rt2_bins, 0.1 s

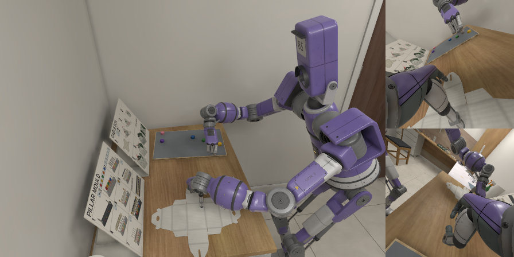R 458 -227 73, 1 9 -100, 7 99 9, 10, tips 17 29 107, 17 65 108, 6 44 74, -10 41 66. L 581 12 33, 1 -6 -100, -18 98 -6, 72, tips 15 12 123, 15 -106 124, 6 -44 74, -10 -40 66. Base. Camera 690 869 948, -10 -84 -54, -99 13 -3

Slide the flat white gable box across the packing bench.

0 128 128 128 128 128 128 226 128 128 128 128 128 128 128 128 128 128 128 128 128 129 125 128 128 128 64 128 128 128 128 128 128 128 128 128 128 128 128 128 128 128
